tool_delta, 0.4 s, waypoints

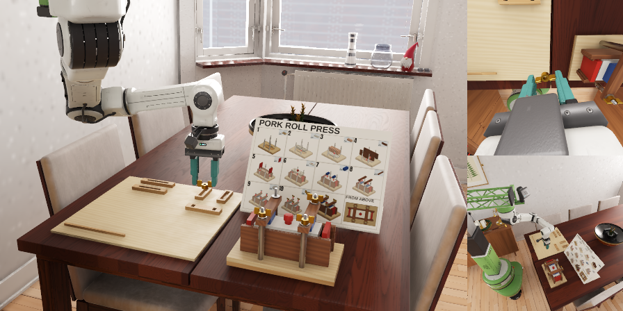R -67 513 1248, -1 100 0, 99 1 -16, 41. Base. Camera 694, 1 33 94, 100 -2 0

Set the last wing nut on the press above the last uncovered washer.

R509647456499501495490 B500500500
